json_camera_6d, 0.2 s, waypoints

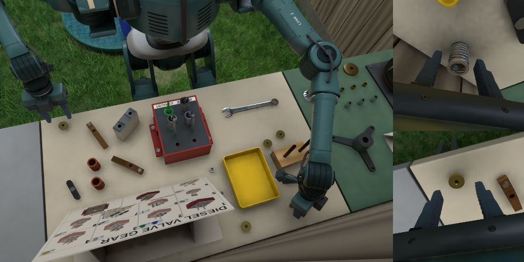R -444 -46 907, -1 57 82, 96 -21 16, 52. L 320 229 849, 13 58 80, 70 -63 34, 52. Base. Camera 881, 5 -43 -90
{"right": {"position": [-0.444, -0.046, 0.907], "rotation": [-0.267, -0.796, 0.543, 0.964, -0.214, 0.160], "gripper": 0.052}, "left": {"position": [0.320, 0.229, 0.849], "rotation": [-0.707, -0.513, 0.487, 0.695, -0.631, 0.345], "gripper": 0.052}, "base": [0.000, 0.000, 0.000]}

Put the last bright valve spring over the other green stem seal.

{"right": {"position": [-0.444, -0.046, 0.907], "rotation": [-0.267, -0.796, 0.543, 0.964, -0.214, 0.160], "gripper": 0.052}, "left": {"position": [0.320, 0.230, 0.849], "rotation": [-0.707, -0.512, 0.488, 0.695, -0.630, 0.346], "gripper": 0.018}, "base": [0.000, 0.000, 0.000]}
